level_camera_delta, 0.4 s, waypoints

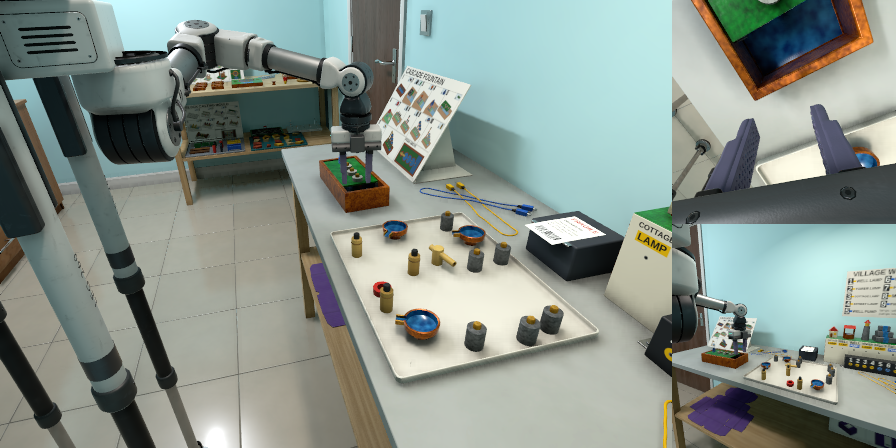R 35 362 883, 0 100 1, 100 0 4, 45. Base. Camera 1262, -2 48 88, 100 4 0

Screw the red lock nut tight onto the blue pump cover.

R516506356500528500500 B500500500
